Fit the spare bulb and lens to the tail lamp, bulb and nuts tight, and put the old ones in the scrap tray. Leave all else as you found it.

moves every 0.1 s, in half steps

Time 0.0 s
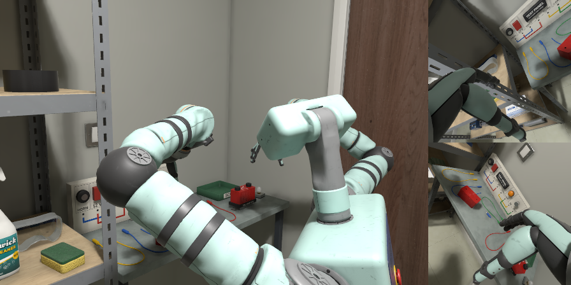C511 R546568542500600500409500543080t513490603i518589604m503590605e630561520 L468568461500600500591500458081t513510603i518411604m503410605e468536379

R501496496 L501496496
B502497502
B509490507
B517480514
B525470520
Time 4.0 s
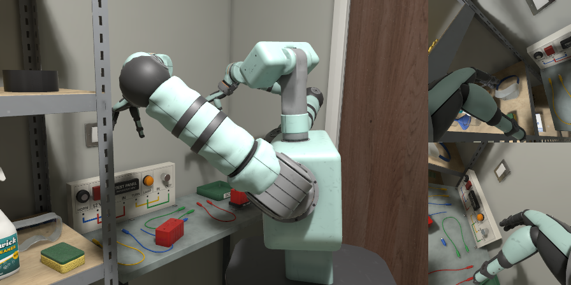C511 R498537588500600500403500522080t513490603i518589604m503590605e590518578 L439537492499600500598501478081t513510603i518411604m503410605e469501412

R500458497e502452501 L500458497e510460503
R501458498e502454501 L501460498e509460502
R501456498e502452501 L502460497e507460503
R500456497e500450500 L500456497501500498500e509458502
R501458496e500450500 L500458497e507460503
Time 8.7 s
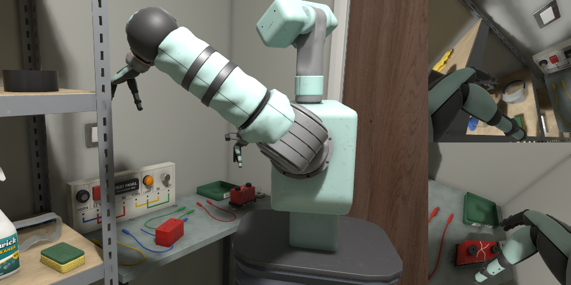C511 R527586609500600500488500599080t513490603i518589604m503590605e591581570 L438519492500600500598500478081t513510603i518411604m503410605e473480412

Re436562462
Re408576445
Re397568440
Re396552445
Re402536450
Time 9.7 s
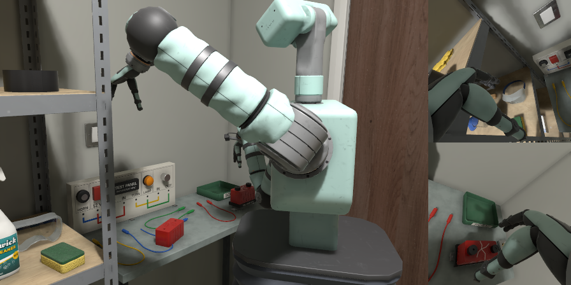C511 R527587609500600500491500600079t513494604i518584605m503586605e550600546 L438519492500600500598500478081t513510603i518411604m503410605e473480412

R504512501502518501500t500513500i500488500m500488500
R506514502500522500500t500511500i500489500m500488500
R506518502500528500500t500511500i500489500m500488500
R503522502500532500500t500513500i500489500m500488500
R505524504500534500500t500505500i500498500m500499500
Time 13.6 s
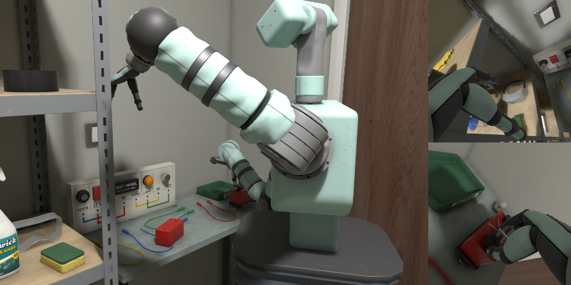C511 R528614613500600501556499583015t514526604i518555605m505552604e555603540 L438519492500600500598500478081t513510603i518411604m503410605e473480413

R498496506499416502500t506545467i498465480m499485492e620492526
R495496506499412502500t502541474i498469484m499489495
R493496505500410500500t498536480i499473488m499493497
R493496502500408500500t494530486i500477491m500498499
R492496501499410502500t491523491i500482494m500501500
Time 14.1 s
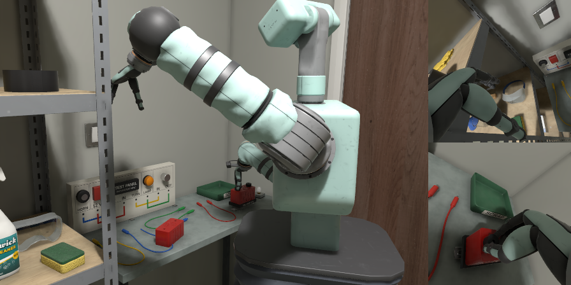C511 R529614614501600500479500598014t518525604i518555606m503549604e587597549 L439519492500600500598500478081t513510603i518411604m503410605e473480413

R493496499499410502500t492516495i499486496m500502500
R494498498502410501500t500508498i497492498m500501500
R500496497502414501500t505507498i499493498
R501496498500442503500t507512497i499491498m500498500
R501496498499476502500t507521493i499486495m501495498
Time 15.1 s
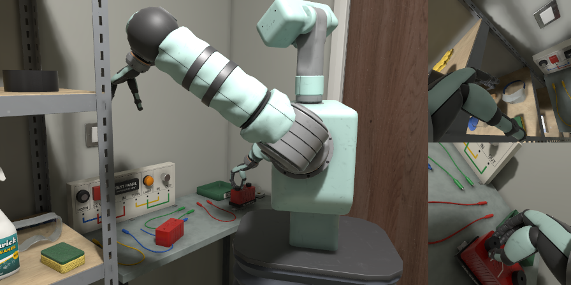C511 R528614614500600500417500556015t509525604i518554605m503551604e604583558 L438519492500600500598500478081t513510603i518411604m503410605e473480412

Rt501498500i499502500m500502500
Rt502498500i500502500m500502500
Rt502498500i500502500m500503500
Rt502496500i500505500m500505500
Rt503495500i500505500m500506500
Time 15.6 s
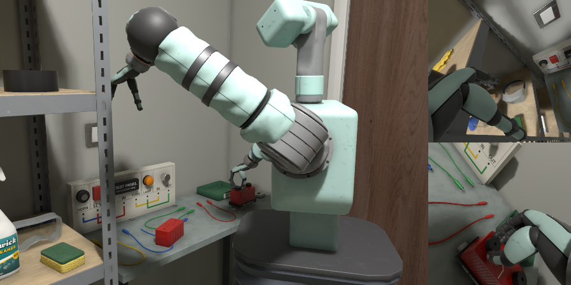C511 R527614614500600500417500556023t510520604i517558605m503556604e604583558 L438519492500600500598500478081t513510603i518411604m503410605e473480412

Rm500505501
Rt502498501
hold
R511496509t500501500
R523496519t500501500m500501500
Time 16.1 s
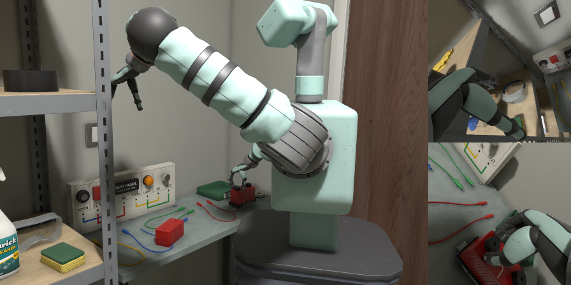C511 R528614615500600500417500556031t512517605i517561605m503560605e604583559 L438519492500600500598500478081t513510603i518411604m503410605e473480412

R525496510
R520496491
R503496477
R484496472
R478498467i501497500
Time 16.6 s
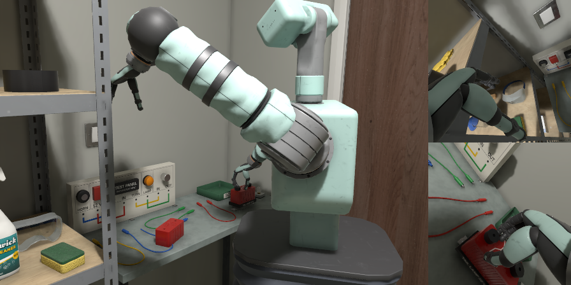C511 R530614614500600500417500556033t512517605i516565606m503561605e607582557 L438519492500600500598500478081t513510603i518411604m503410605e473480412

R483496463i501495500
R493496464i501495499
R506496467i501498500m501495499
R517496475m501492499e511506480
R524498486i500501500m501490498e512502482
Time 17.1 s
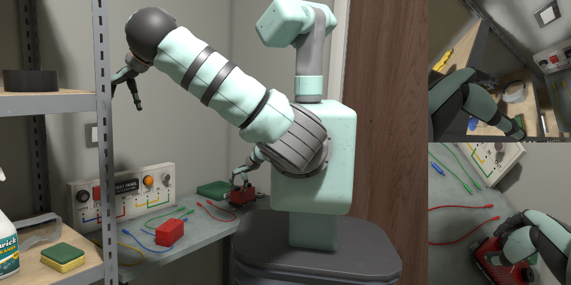C511 R529614606500600500417500556034t512517605i518560606m504568607e608584553 L438519492500600500598500478081t513510603i518411604m503410605e473480412

R530498498m500489498
R532498511m499490497
R533498523m498491497
R527500534
R514500534m499501500
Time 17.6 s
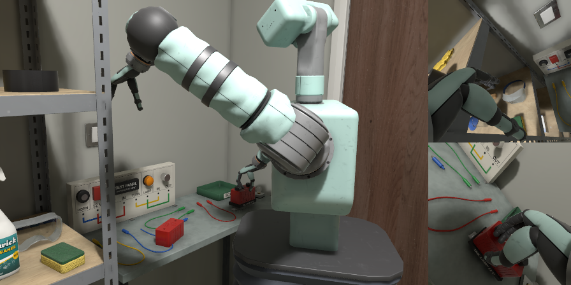C511 R536614609500600500417500556026t512517605i518558605m504555603e612581552 L438519492500600500598500478081t513510603i518411604m503410605e473480413

R503500531m499504502
R491498524i499506501m499506502
R482498516i500507501
R476498504i500508502
R471498492i501509501
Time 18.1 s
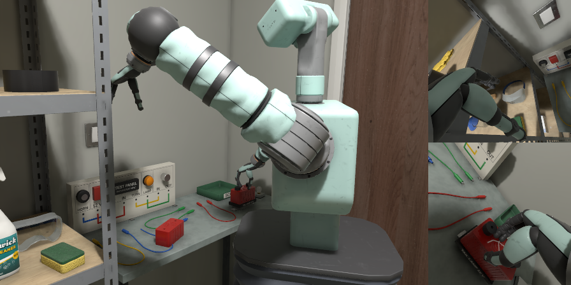C511 R534614616500600500417500556029t512518605i517558605m503561605e609581557 L438519492500600500598500478081t513510603i518411604m503410605e473480413

R469496481i501508501
R471496469
R480494464i502499500e493514489
R490494464i501497500
R501496467i500495500m501495499
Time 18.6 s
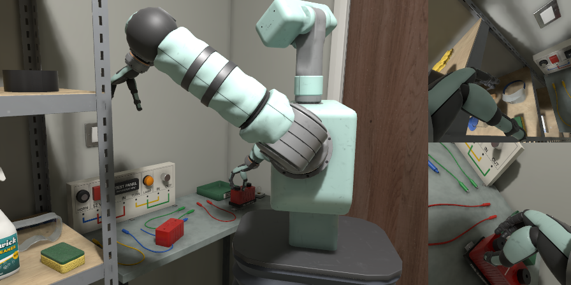C511 R528614609500600500417500556036t512517605i518566606m503567606e606584555 L438520492500600500598500478081t513510603i518411604m503410605e473480412

R513498474m501493499
R522498482m501491499
R529498492m500490498
R532498508
R534498522m499492498
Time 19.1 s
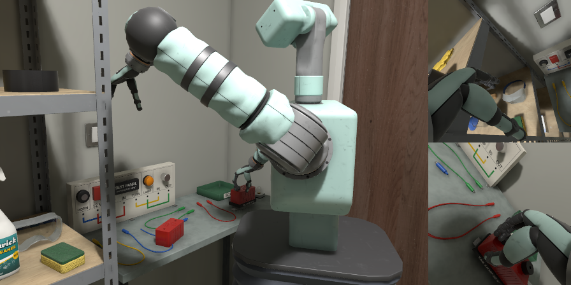C511 R532614606500600500417500556029t512517605i518561606m505558604e611582552 L438519491500600500598500478081t513510603i518411604m503410605e473480412

R528500530m499498499
R518500532m499501500
R506498531m499503501
R496498527i499505500m499504501
R485498519i500506500m500504501
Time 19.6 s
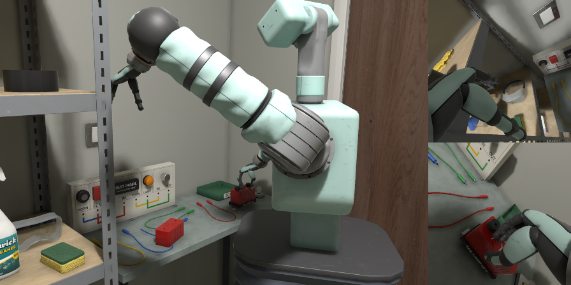C511 R536614614500600500417500556027t512518605i518556605m503558604e611580555 L439519492500600500598500478081t513510603i518411604m503410605e473480413

R477498510i500508500m500503501
R471496498i501509501
R468496485i501508501e482514503
R470496473i501505501
R476496466i502500500
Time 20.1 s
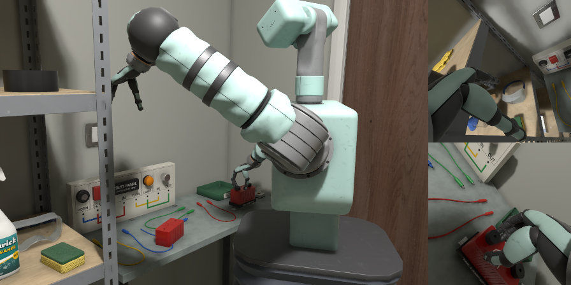C511 R530614613500600500417500556033t512518605i517566606m503561605e607582557 L438519493500600500598500478081t513510603i518411604m503410605e473481412

R487494464i501498500
R497496465i500496500
R511498470i500496500m501494499
R519498479m501493498 L505496497
R527498491i500498500m500492498
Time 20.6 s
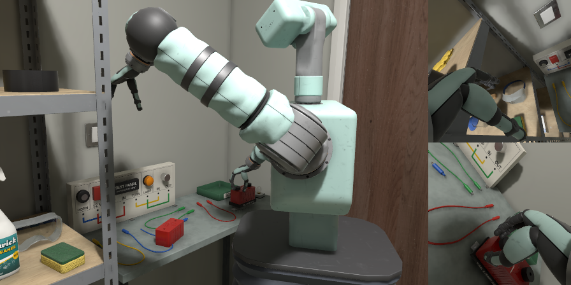C511 R529614606500600500417500556034t512517605i518562606m504566606e609583554 L438519492500600500598500478081t513510603i518411604m503410605e473480412

R532496502m499491498
R533496516m499491498
R533498529m497492498
R524500534
R513502536m498502501e491500511
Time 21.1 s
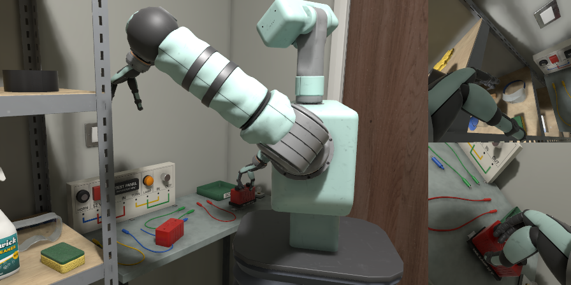C511 R536613610500600500417500556026t512517605i518558605m504555604e612580553 L439519492500600500598500478081t513510603i518411604m503410605e473480413

R499500530i499504500m499505501
R488498521
R480496512i500507501
R473496502i500508501m501502501
R470496489i501508501
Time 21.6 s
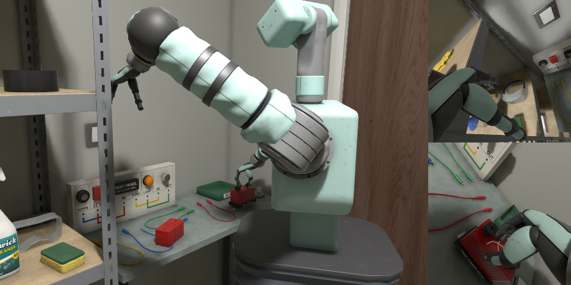C511 R534614616500600500417500556029t512518605i516560605m503560605e609581557 L438519492500600500598500478081t513510603i518411604m503410605e473480412

R470496476i501506501
R473496466
R482496462i502498500
R483496473i501497500
R482496491i500496500m500495499
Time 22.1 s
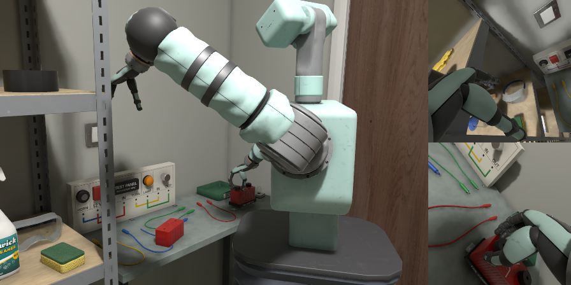C511 R527614609500600500417500556034t512518605i518565606m504564606e606583557 L438519492500600500598500478081t513510603i518411604m503410605e473480412

R494496513m500496499
R512496533m500499500
R524496537e499494507
R528498532
R526496513
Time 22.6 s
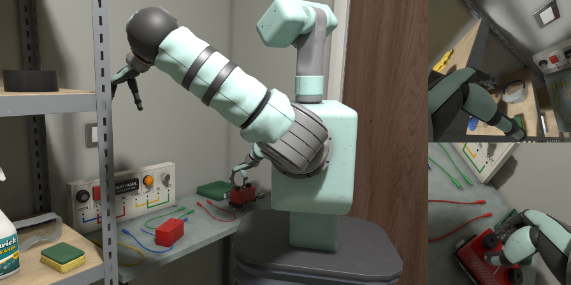C511 R529614617500600500417500556031t512517605i518562606m504561606e606581559 L438519492500600500598500478081t513510603i518411604m503410605e473480412

R519496489
R504496475
R488496470
R487496477i501496499
R496496486i501493499
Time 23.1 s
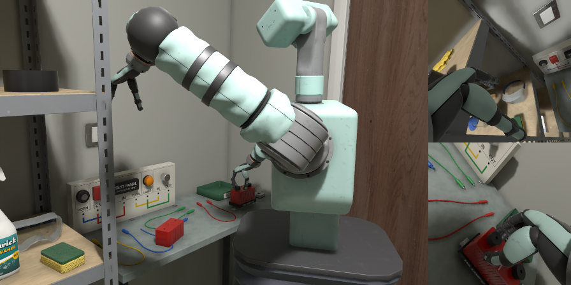C511 R530614613500600500417500556034t512517605i517566606m503562606e607582557 L438519492500600500598500478081t513510603i518411604m503410605e473480412

Ri501493498m500499499
Ri500493499
R502496494i500492499m500497499
Ri499492499
R502496494i499491498m501496499
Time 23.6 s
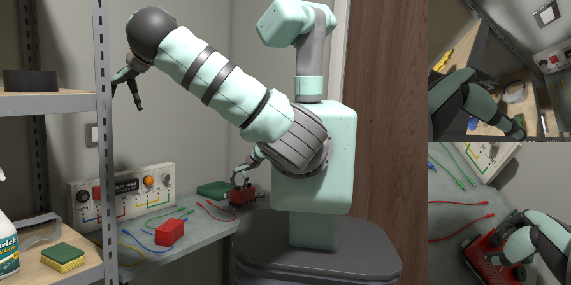C511 R529614613500600500417500556034t512517605i518564606m503563605e607582557 L438519492500600500598500478081t513510603i518411604m503410605e473480412

R497496485
R488496473i499491498m501495499
R483496476i500492499
R480496487i500498501m501492499
R485496496i500504502
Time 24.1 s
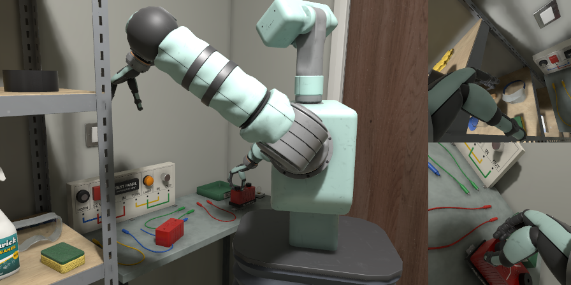C511 R526614609500600500417500556027t512517605i518555604m504560605e606583557 L438519492500600500598500478081t513510603i518411604m503410605e473480412

Ri500506501m500499500
Rm499502500
Rm499503501
R501496498
R508496512
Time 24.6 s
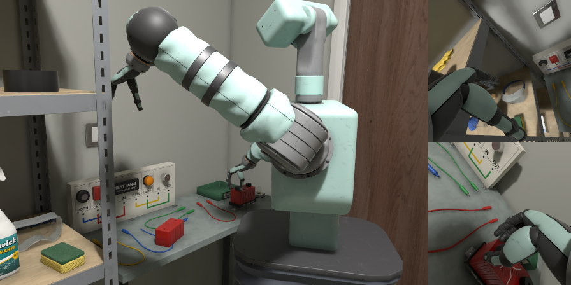C511 R525614609500600500417500556030t512518605i518561605m503560605e605583558 L438519492500600500598500478081t513510603i518411604m503410605e473480412

R519498528500502500500m500501500
R516498525500536500500e485518490
R507498511500580500500e460550470
R500498500500604500500e433564465
R500496497503610500500
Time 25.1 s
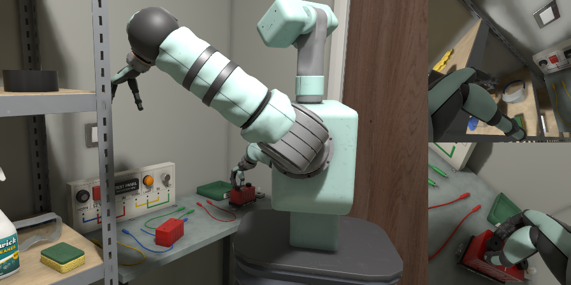C511 R527614614500600499453501588031t512518605i518561605m503561605e597590554 L438519492500600500598500478081t513510603i518411604m503410605e473480412

R498494499503610500500
R500494497501610498500
R501496498501610498500
R500496497501608498500
R499496494501574498500
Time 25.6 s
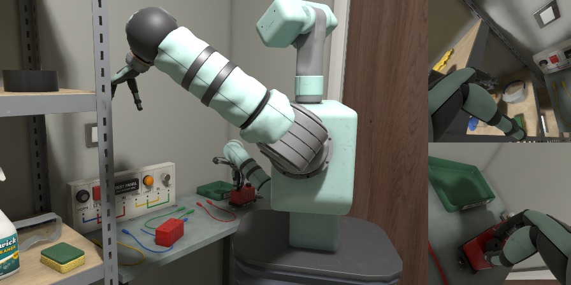C511 R527614615499600500551501586031t512518605i518561605m503561605e559603543 L438519492500600500598500478081t513510603i518411604m503410605e473480412

R501496493501530496500
hold
Rt500503500i500499500m500498500
Rt500506500i500493500m500492500
Rt500506500i500490500m500494500
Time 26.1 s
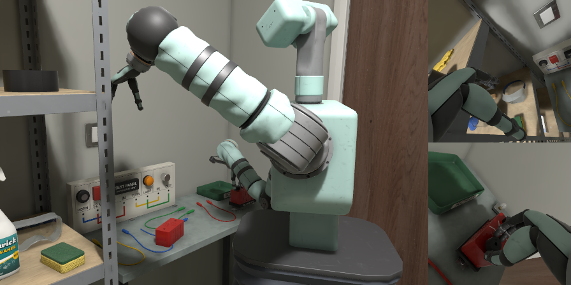C511 R528614614500600500562500579027t512520605i518560605m503559606e553603542 L438519492500600500598500478081t513510603i518411604m503410605e473480412

Rt500506500i500495500m500494500
Rt500500499i500497500m500495500
Rt501505498i500497499m500498499
Rt501510497i500494498m500497498
Ri500494498
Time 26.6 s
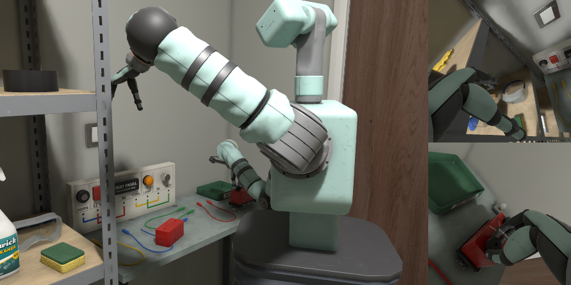C511 R527614614500600500562500579019t512522604i518555605m503554605e553603542 L438519492500600500598500478081t513510603i518411604m503410605e473480412

R500496497502498501500t501509498
R501496498502464501500e557502512
R501496498500420500500
R501496498500396500500t501510498e658476539
R502496497499390502500t501511497i499494498
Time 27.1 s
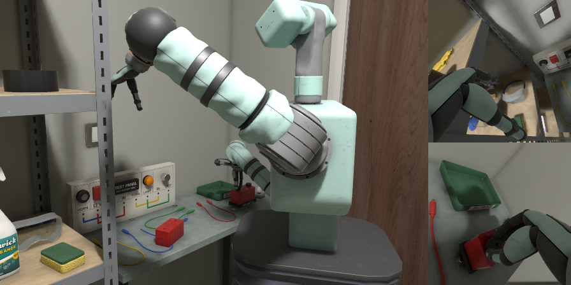C511 R527614614501600501517499598019t513522604i518554605m503554605e575601547 L438519492500600500598500478081t513510603i518411604m503410605e473480412

R502498497497388500500t501513497i499494498m501497499
R502498497499388502500t500512497
R502496497499390502500i500493498
R502496497499390502500e568428539
R501496498499390502500
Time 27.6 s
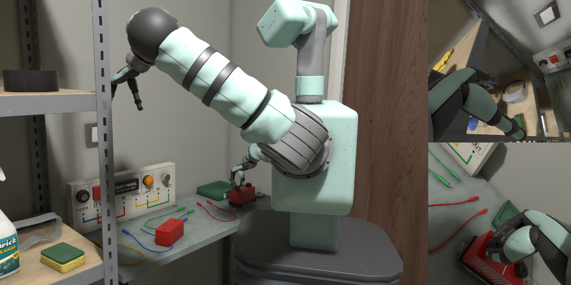C511 R527614614501600500424501565018t513523604i518554605m504554605e605582559 L438519492500600500598500478081t513510603i518411604m503410605e473480412

R503496500500394503500e513448544
R503492500500428503500
R501490498500470503500
R501490498
hold
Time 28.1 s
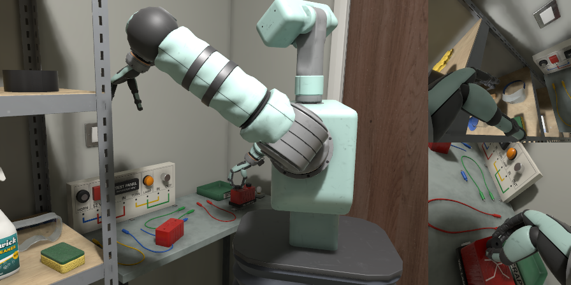C511 R527613614500600500402500517018t513523604i518554605m504554605e607574566 L438519492500600500598500478081t513510603i518411604m503410605e473480412

hold
hold
R500484497
R495472496500504500500
R485472490500512500500
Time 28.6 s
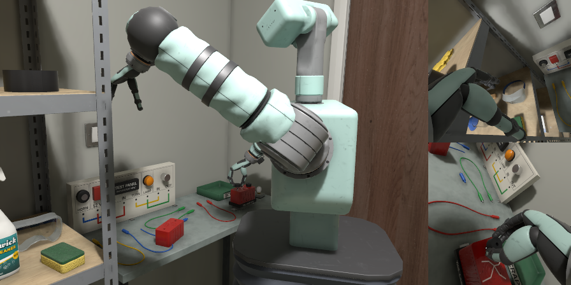C511 R527610614500600500402500519018t513523604i518554605m504555605e607573567 L438519492500600500598500478081t513510603i518411604m503410605e473480412

R471478482500522500500
R454490474500534500500
R439502467500544500500
R435518466500548500500e453546495
R434532468500548500500e438560484
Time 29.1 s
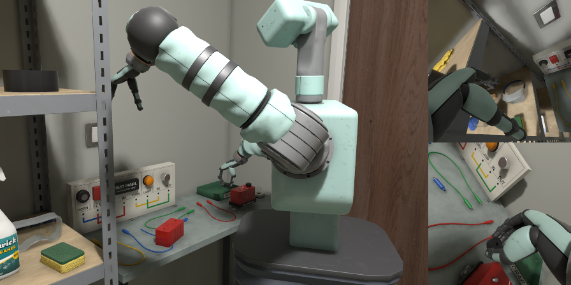C511 R514610607501600500413501550018t513523604i518554605m504555605e600578567 L438519492500600500598500478081t513510603i518411604m503410605e473480412

R434542468500548503500
R437542467500548503500
R439544467500548500500
R438544469500546500500
R441542468502542501500t499511497
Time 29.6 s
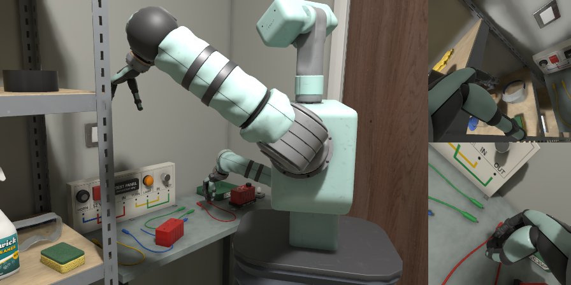C511 R496623599500600499444500583018t513523604i518554605m504555605e579595558 L438519492500600500598500478081t513510603i518411604m503410605e473480412

R448538472503538500500
R465538480501528498500
R482538488500516500500
R494530495
R501522498t501508498i499495499
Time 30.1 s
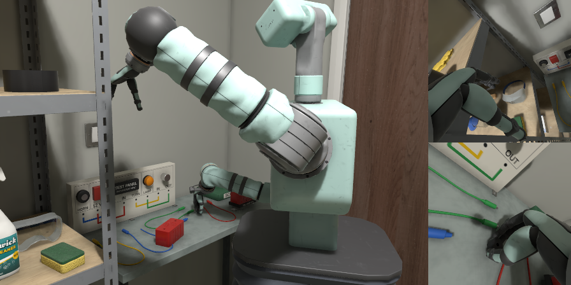C511 R487634594500600500463500593018t512524604i518554605m504555605e567600550 L438519492500600500598500478081t513510603i518411604m503410605e473480412

R504510498t500503500i500498500m500499500
Rt500499500i500501500m500501500
R500496497t500499500i500501500
Rt500499500i500502500m500502500
Rt500498500i500503500m500503500
